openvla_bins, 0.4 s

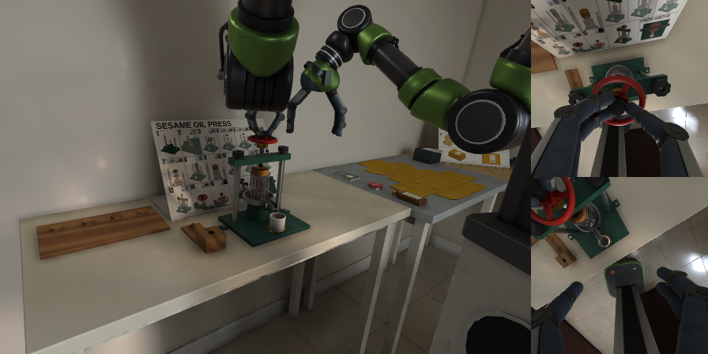R 118 -118 747, -7 95 31, 98 1 20, 102, tips 0 -60 145, 12 59 147, -12 59 147. L -4 -129 862, -8 95 31, 92 -5 39, 14, tips 0 16 145, 12 -15 146, -12 -15 146. Base. Camera 1242, 8 -95 -31

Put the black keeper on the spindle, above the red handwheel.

128 128 128 128 128 128 206 128 128 128 128 128 128 128 128 128 127 117 123 128 128 128 40 128 129 128 128 127 128 128 126 128 128 128 128
